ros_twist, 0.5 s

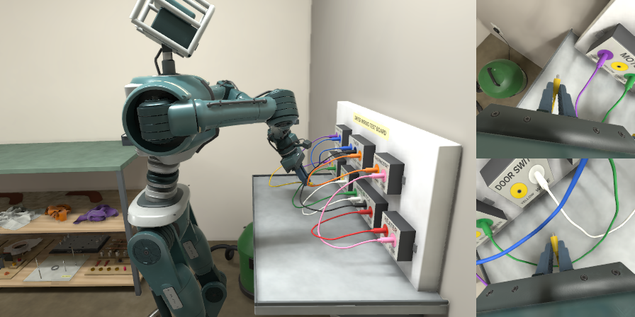R 466 127 83, 49 -6 -87, -37 -92 -14, 11. L 470 368 103, 49 10 -87, 36 -93 9, 11. Base. Camera 263 -964 507, -4 96 -29, 100 3 -4

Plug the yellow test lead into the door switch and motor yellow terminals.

right_twist: {linear: {x: 0.096, y: -0.010, z: 0.032}, angular: {x: 0.07, y: -0.06, z: 0.61}}
right_gripper: {position: 0.000}
left_twist: {linear: {x: 0.095, y: -0.155, z: 0.000}, angular: {x: -0.06, y: -0.03, z: -0.60}}
left_gripper: {position: 0.000}
cmd_vel: {linear: {x: 0.000, y: 0.000}, angular: {z: 0.000}}
